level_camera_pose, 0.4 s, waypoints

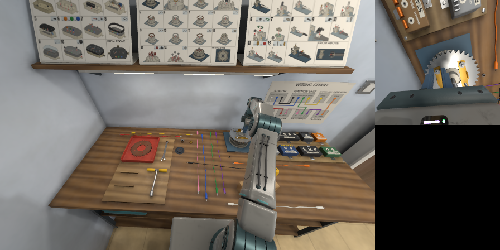R 408 660 700, 0 100 0, -25 0 -97, 18. Base. Head 2 41. Camera 761, 0 66 75, 100 0 0
R602665425500600500475500403018 B500500500 E500500

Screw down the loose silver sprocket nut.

R602665425500600500522500402000
